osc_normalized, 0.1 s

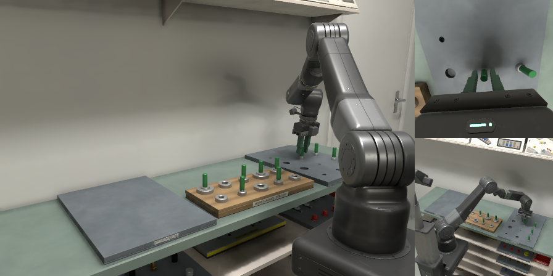R 546 -479 56, 14 -1 -99, -9 -100 0, 27. Base. Camera -213 694 420, 74 -64 -23, -65 -76 0

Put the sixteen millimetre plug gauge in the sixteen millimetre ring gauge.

[0.000, 0.000, 0.000, 0.000, 0.000, 0.000, 1.00, 0.000, 0.000, 0.000]
